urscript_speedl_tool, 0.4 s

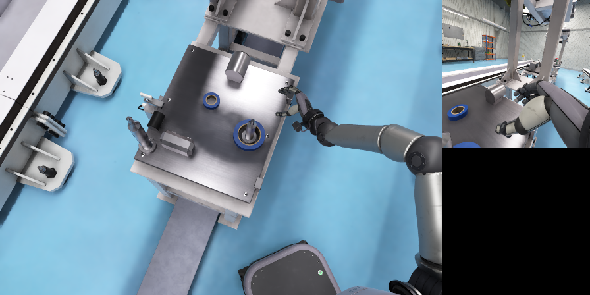R 188 984 455, -70 67 26, 17 -21 96, 60, tips 13 3 105, 18 75 105, 4 75 105, -10 76 102. Camera 1880, 0 96 30, 100 0 0

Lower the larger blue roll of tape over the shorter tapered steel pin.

speedl(in_tool([-0.003, 0.007, -0.027, 0.00, 0.00, 0.00]), a=5)
rq_move(65)
set_thumb([0.000, 0.000, 0.000])
set_index([0.000, 0.000, 0.000])
set_middle([0.000, 0.000, 0.000])
set_ring([0.000, 0.000, 0.000])
